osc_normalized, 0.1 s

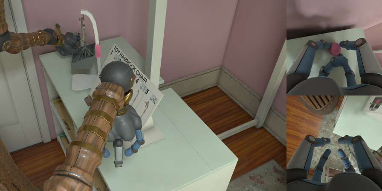R 450 -56 292, -1 0 -100, 99 16 -1, 43, tips 0 -31 178, 31 0 179, 0 31 179, -31 0 179. L 123 903 34, 32 68 -66, 28 59 75, 0, tips 0 37 179, 32 0 180, 0 26 113, -33 -1 180. Base. Camera 512 -660 1038, 1 76 -65, 100 3 5

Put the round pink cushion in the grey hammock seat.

[0.000, 0.000, 0.000, 0.000, 0.000, 0.000, 0.57, 0.000, 0.000, 0.000, 0.000, 0.000, 0.000, 0.000, 0.000, 0.000, 0.000, 0.000, 0.000, -0.002, -0.001, 0.038, 0.000, 0.000, 0.000, 1.00, 0.000, 0.000, 0.000, 0.000, 0.000, 0.000, 0.000, 0.000, 0.000, 0.000, 0.000, 0.000, 0.000, 0.000, 0.000]
